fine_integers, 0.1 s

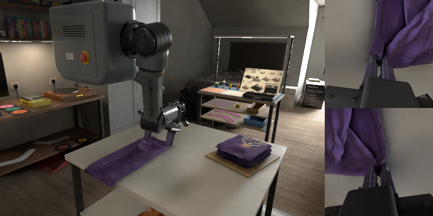R 395 -74 19, -37 0 -93, 93 1 -37, 12. L 392 84 19, -38 0 -93, -93 -1 38, 11. Base. Camera -566 -750 577, 76 58 -29, 61 -80 1
39486,-7445,1893,-20009,-20251,3916,1165,39205,8395,1878,20185,-20020,-3896,1133,0,0,0

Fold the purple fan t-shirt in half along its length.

39151,-7488,1787,-20004,-20238,3925,836,38848,8425,1768,20178,-20000,-3898,823,-11,-16,2
